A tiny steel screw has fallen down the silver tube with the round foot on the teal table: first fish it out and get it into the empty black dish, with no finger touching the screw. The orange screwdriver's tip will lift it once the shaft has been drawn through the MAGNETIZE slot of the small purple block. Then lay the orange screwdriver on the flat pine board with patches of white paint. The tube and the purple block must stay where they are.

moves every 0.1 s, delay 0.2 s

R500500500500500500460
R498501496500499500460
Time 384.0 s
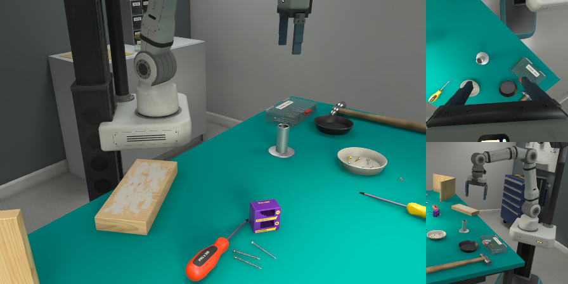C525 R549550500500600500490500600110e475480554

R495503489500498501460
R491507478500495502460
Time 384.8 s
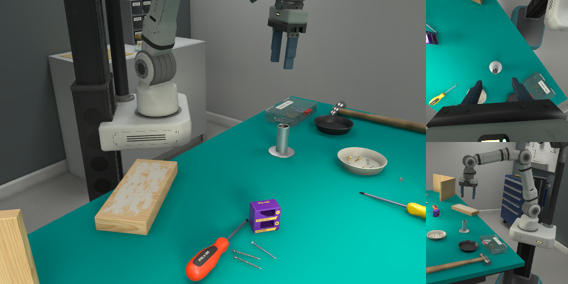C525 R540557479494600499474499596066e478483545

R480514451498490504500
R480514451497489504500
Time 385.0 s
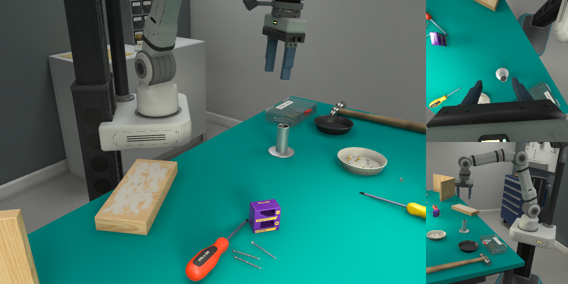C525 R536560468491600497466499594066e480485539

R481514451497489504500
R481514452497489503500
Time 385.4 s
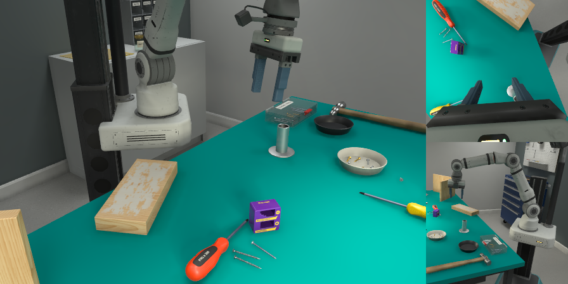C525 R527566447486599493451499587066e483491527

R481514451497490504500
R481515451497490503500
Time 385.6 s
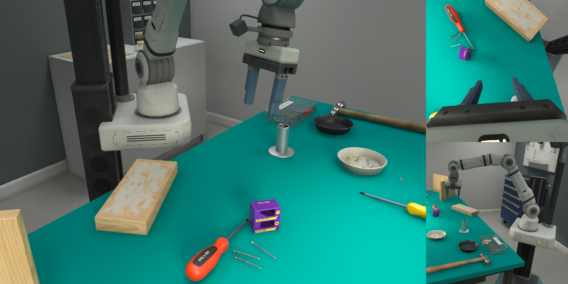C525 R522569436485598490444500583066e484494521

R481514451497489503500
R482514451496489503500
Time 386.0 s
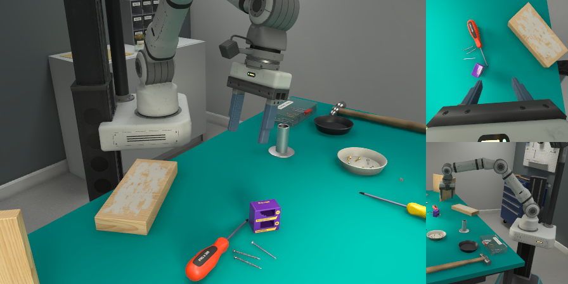C525 R514576415482597484431499573066e484503508

R482517453496490502500
R484519456497491502500
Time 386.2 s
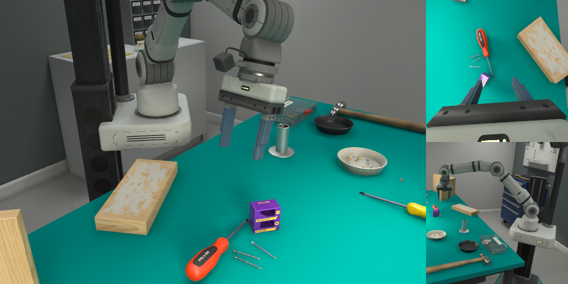C525 R510579404481596480426499567066e484509502

R484522459497492502500
R486526464497493501500
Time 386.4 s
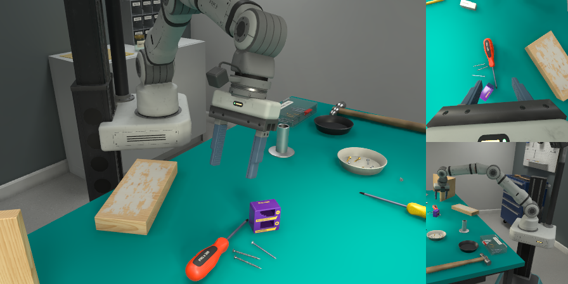C525 R505583394481595476421500561066e483515496

R487530470498495501500
R491527479498497501500
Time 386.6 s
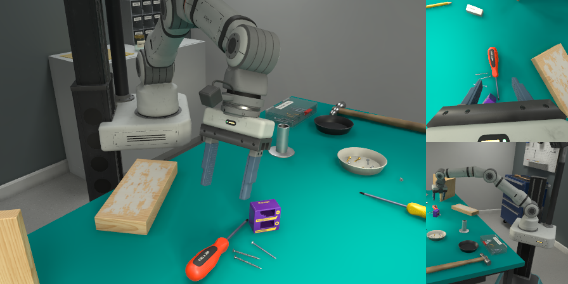C525 R502588386481595473417499557066e483523490

R495522488499499500500
R498512495
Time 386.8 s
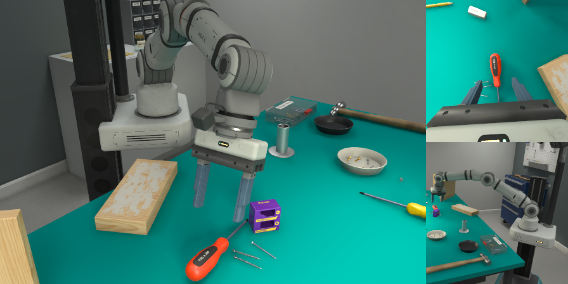C525 R499595380481594472416499554066e482530485

hold
R500500500
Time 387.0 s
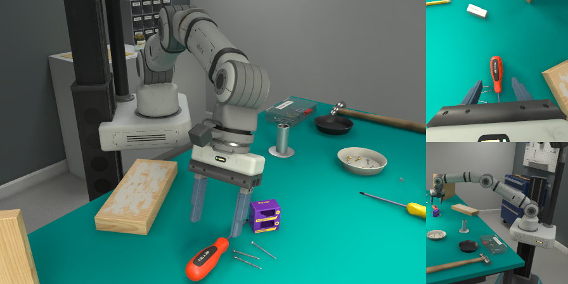C525 R498599378482594471415500553066e481534483

hold
R500500500500500500494
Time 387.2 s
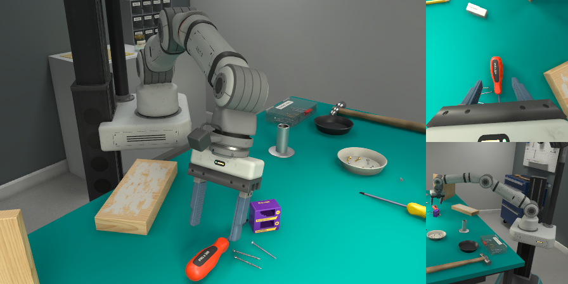C525 R498599377482594471415500553066e481535482

R498504497
R495510492
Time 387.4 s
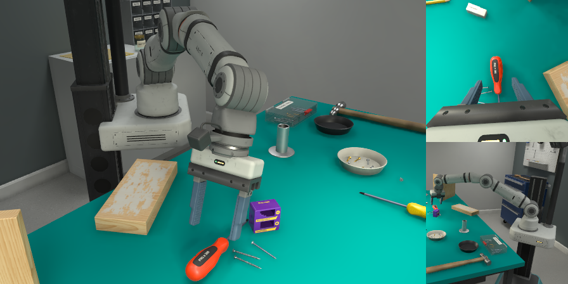C525 R498599378482594471416500553066e481534483

R492518489
R492526487500501500494
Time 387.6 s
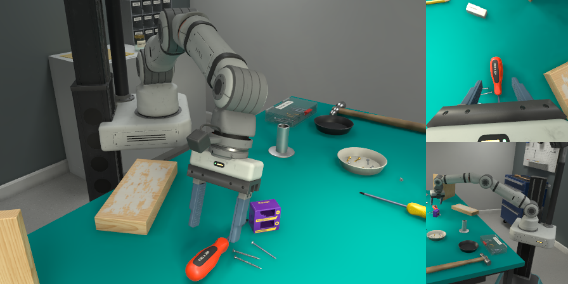C525 R498600377482594471415500553066e481535482

R493526489
R496521493500500500494
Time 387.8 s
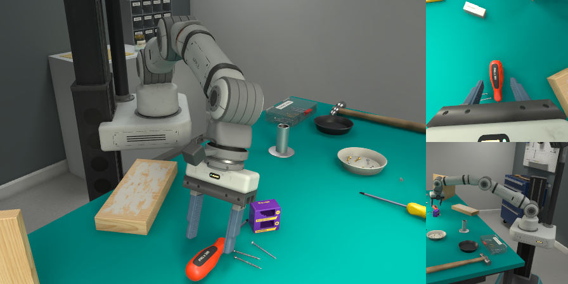C525 R496605374482594472416500554056e481539480

R498511497
R499503499499500500494
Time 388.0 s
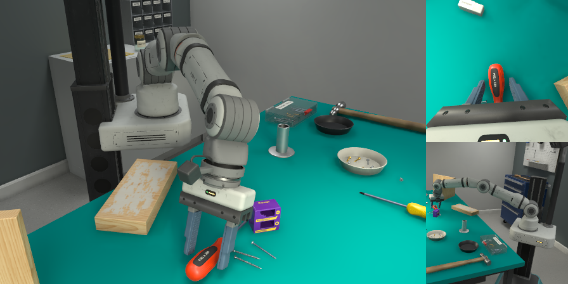C525 R494611372481594472416500554050e480545478

hold
R500500500500500500494
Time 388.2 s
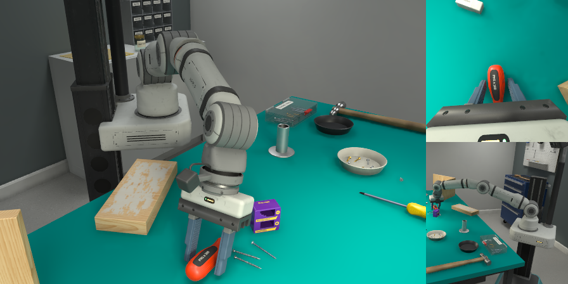C525 R494612371482594472416500554044e480547477

hold
R500500500500500500494
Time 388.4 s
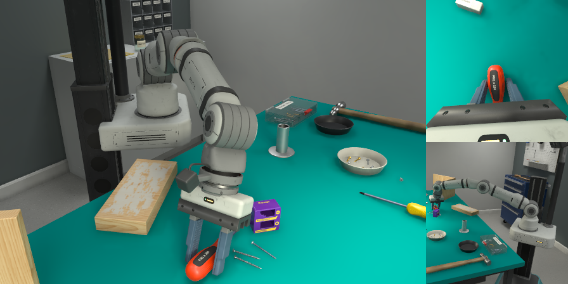C525 R494612371482594471416500554042e480546477

hold
R500499500500500500494
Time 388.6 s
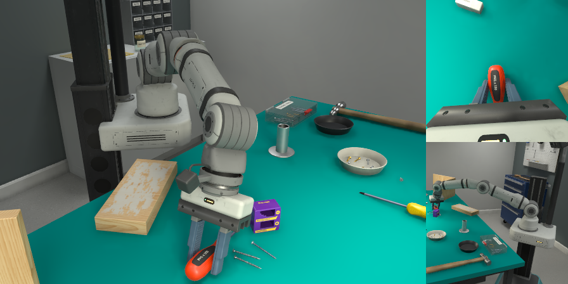C525 R494613371482594471416500554035e480547477

hold
hold
R499495501
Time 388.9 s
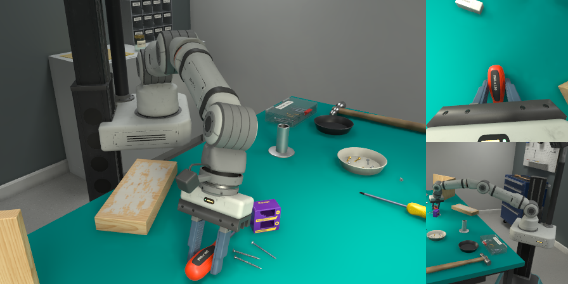C525 R494613371482594471416500554035e480547477

R498487502
R495475504
R492463506500501500500
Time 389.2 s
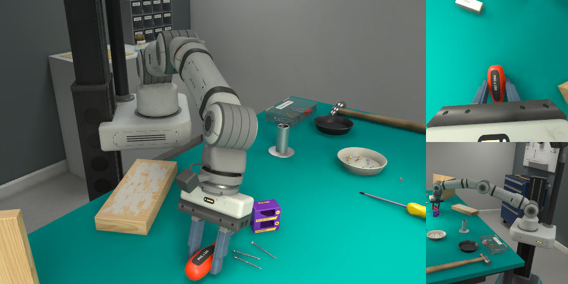C525 R494612371482594471416500554035e480546477

R492460510500504500500
R494465514500508500500
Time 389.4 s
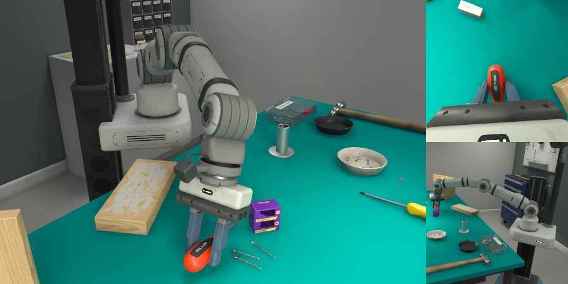C525 R493607372482594471416500554035e479543478

R498477517501513500500
R501487519501517500500
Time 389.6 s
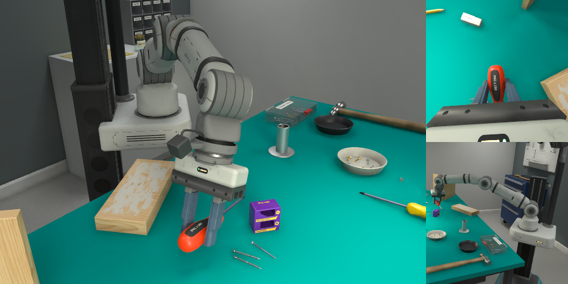C525 R491598374481594471417500556035e478537480

R503495520500519500500
R505498521500519500500
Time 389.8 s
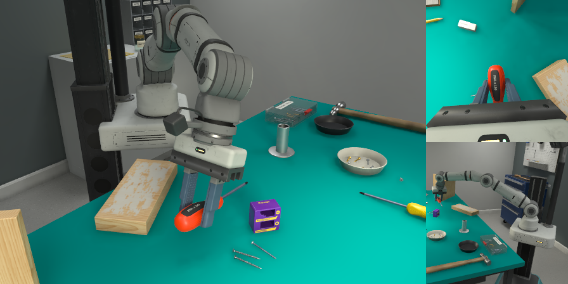C525 R491593378479594473423500564035e478533482

R505500522501518500500
R505501521501518500500
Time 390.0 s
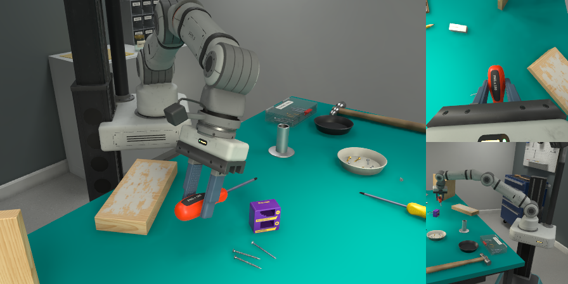C525 R491591382475594477433500574035e479530484

R505500521500519500500
R506500520500519500500
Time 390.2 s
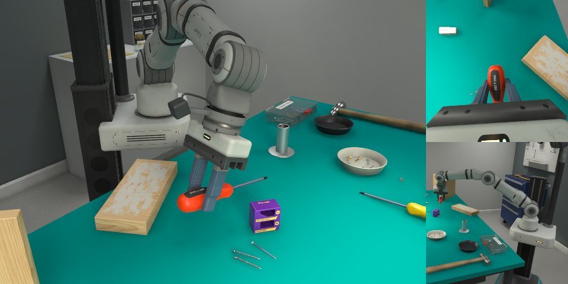C525 R493592387472594481444500583035e481528486

R505500520500519499500
R505501521501519499500
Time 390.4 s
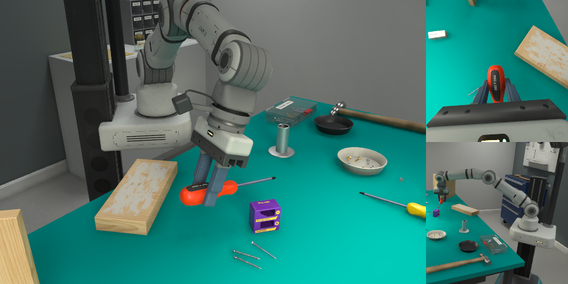C525 R494592391470594485456500590035e482526487

R506500521501519500500
R506501521500519500500
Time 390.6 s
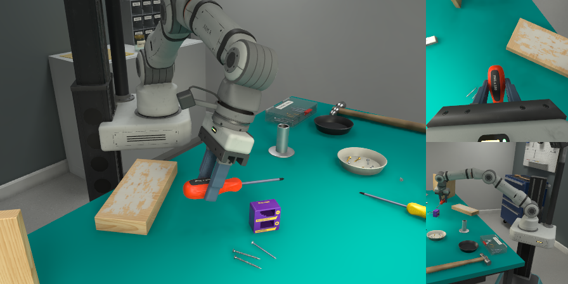C525 R495592396468594489469500595035e483525489

R506501521500519500500
R505500521500518499500
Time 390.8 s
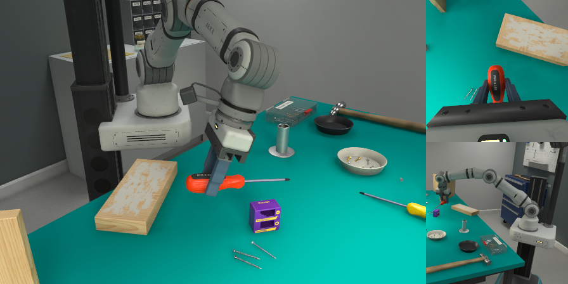C525 R496592400467594494483500599035e484524489

R506501520500518499500
R506500521501519500500
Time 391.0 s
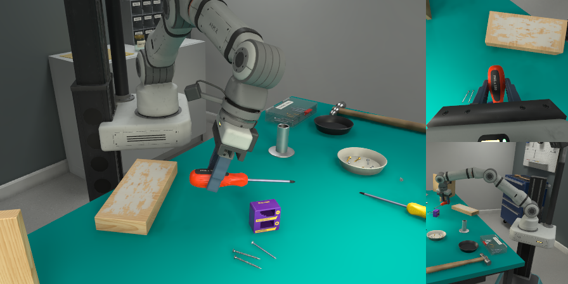C525 R498592405466594499498500600035e484522491

R506500521501519500500
R506501521500519499500
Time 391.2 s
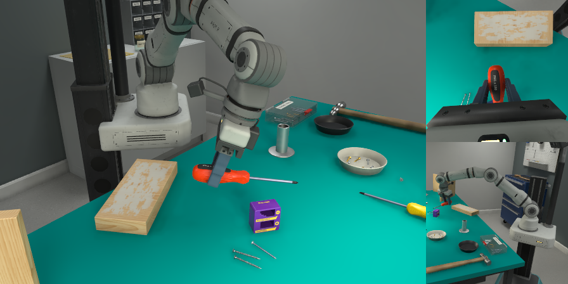C525 R499593409467594503512501599035e484521492

R506500521500519499500
R507500521500519500500
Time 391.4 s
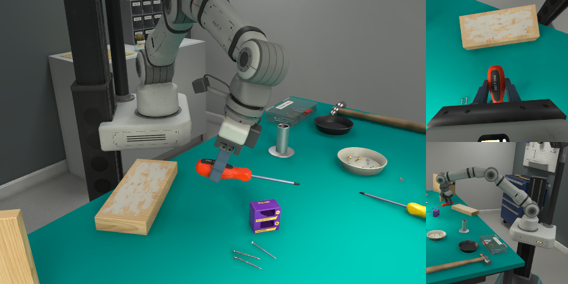C525 R500593414468594509526500597035e485520493

R507500520500519500500
R507500520500518500500
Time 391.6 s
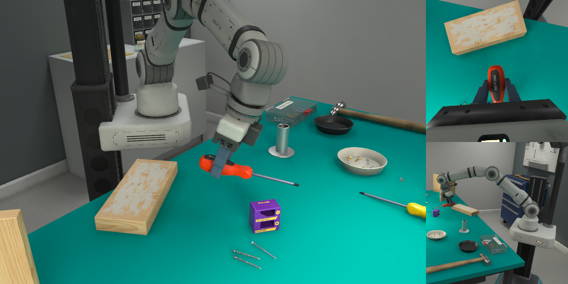C525 R502593418470595513540500592035e485517494

R506500520500518499500
R507501521500519499500
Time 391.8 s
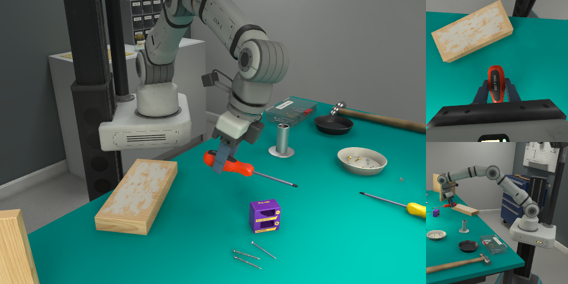C525 R503593423472595517553501585035e485516496

R507501521500519500500
R507500520500519500500
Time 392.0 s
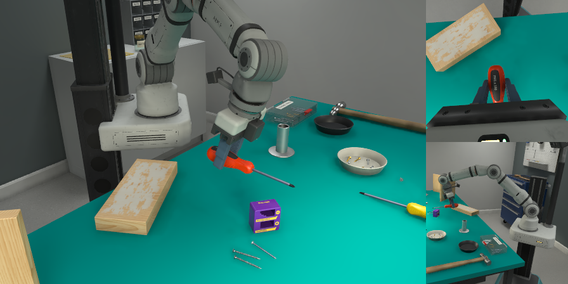C525 R505593427475595520564501577035e484514498

R507501519500518499500
R507502519500518499500
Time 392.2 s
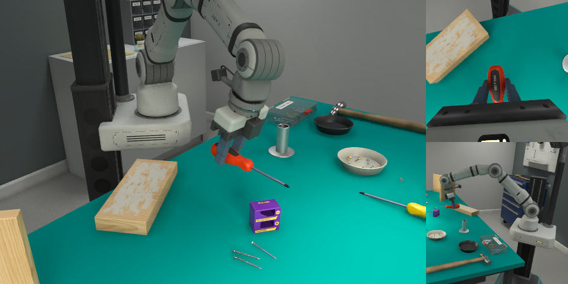C525 R506593432478595524574501567035e484512499

R507506519501518500500
R507510518500517500500
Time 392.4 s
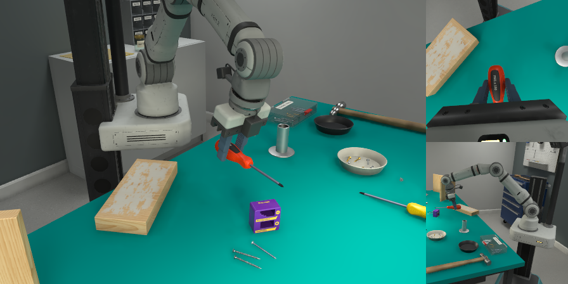C525 R508594436482595526583500556035e483509501

R506518516500516500500
R505526515500514499500
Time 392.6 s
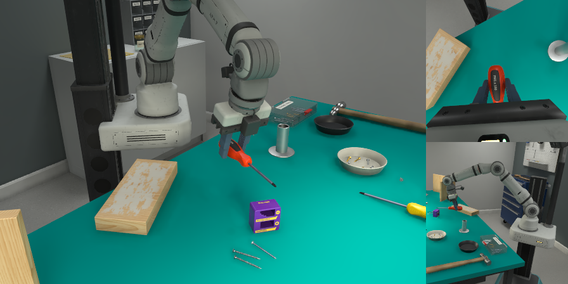C525 R510595440486595529590500544035e483508503

R503528511500510499500
R502523507500507500500
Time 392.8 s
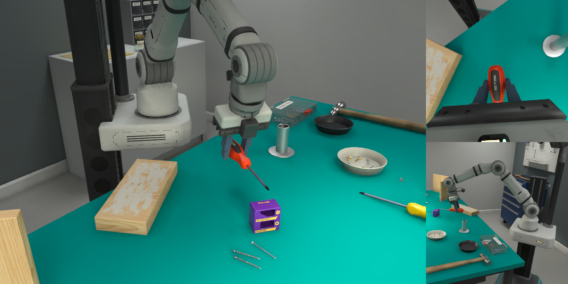C525 R511599444489595530595500533035e483507504

R501514503
hold
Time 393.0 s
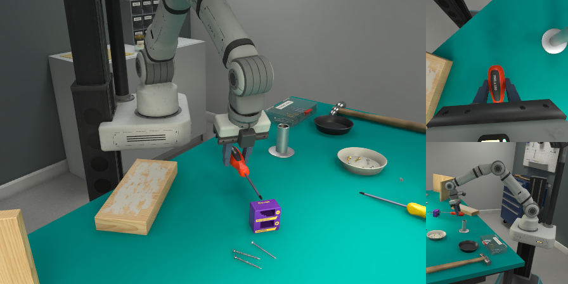C525 R512605446492595531597500525035e483507503

R500500500
hold
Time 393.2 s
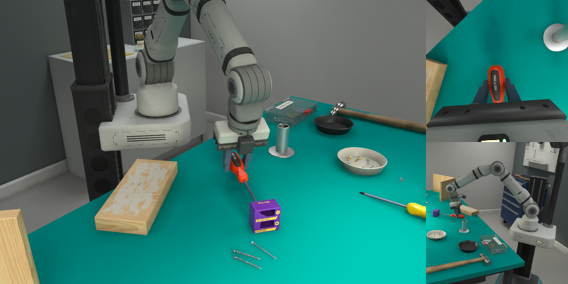C525 R512609447493595532598500522035e483508503

hold
R501500497499500500500
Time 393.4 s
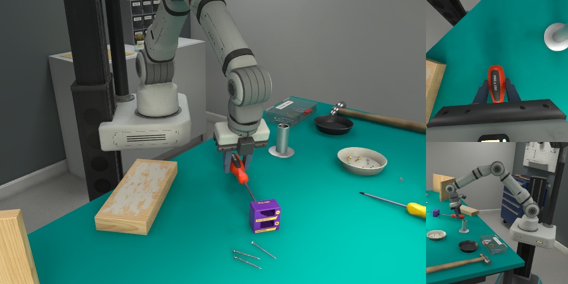C525 R512609447493595531598500522035e484508503

R501501491
R503502484
R505502478
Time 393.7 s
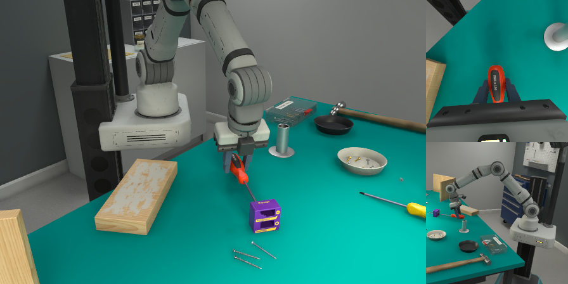C525 R512609447493595531598500522035e484508503

R506502475
R506502474
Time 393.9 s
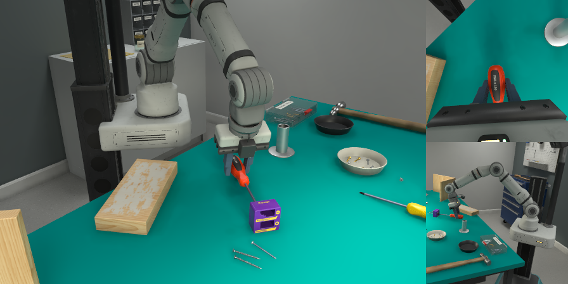C525 R513609443493595531598500522035e484510500

R506502476
R505501480
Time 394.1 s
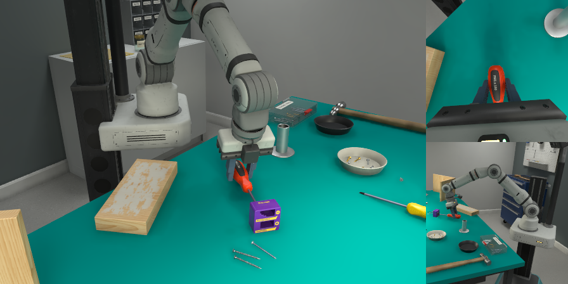C525 R514610438493595531598500522035e485515497

R503500487
hold
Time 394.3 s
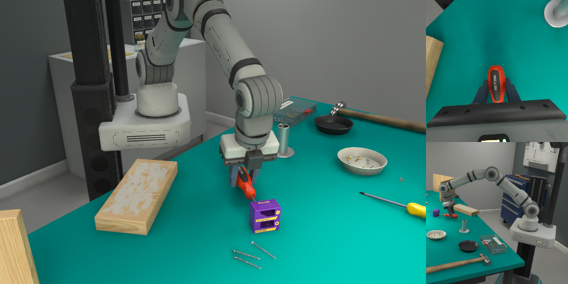C525 R515610432493595531598500522035e486520493

hold
hold
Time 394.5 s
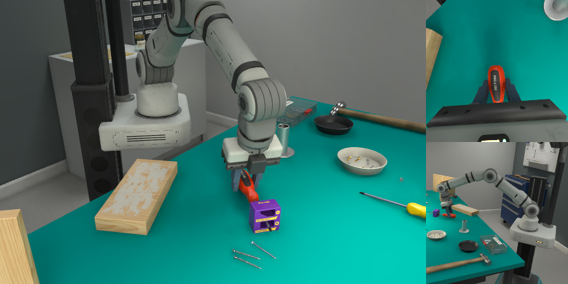C525 R516610429493595531598500522035e487523491

hold
R497499512
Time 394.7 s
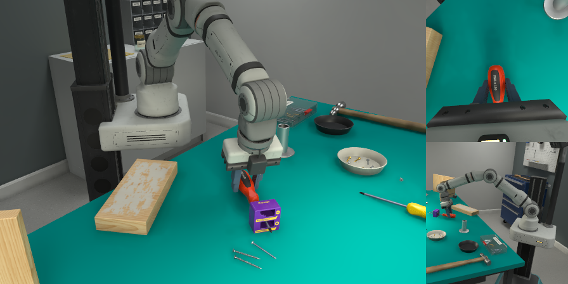C525 R516610429493595531598500522035e487523491

R494498523
R493497528
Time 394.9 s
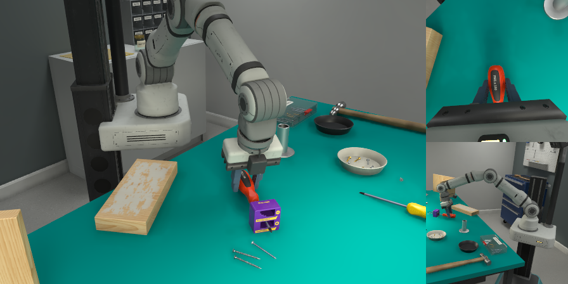C525 R516610429493595531598500522035e487523491

R494497527
R494498527
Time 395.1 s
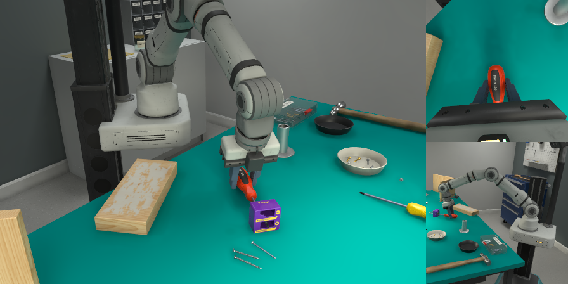C525 R515610434493595531598500522035e486518495

R495495527501501500500
R499482520504504501500
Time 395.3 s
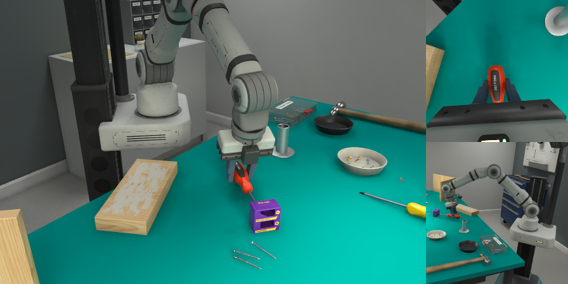C525 R514610440493595530598500522035e485513498

R504468513508508501500
R508458511511510501500
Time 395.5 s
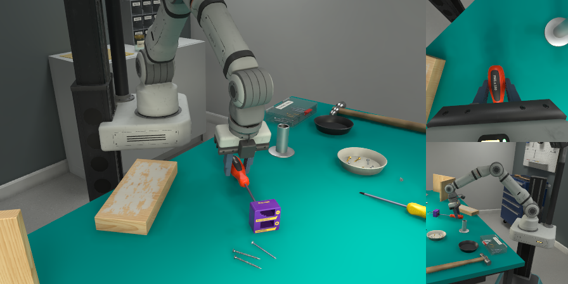C525 R512609446493595531598500521035e484509502

R509453513513512502500
R510454514513512501500
